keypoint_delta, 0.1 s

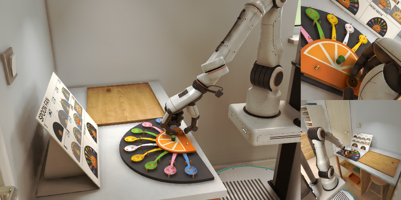R 104 600 1057, 1 100 1, -100 1 -10, 16, tips 24 40 154, 25 93 157, 9 62 105, -14 57 93, -30 55 84. Base. Camera 627, -1 39 92, 100 2 0

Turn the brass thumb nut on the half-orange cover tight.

R500499501492500500502499497t500500500i500500500m500500499r500500499l500500500 B500500500
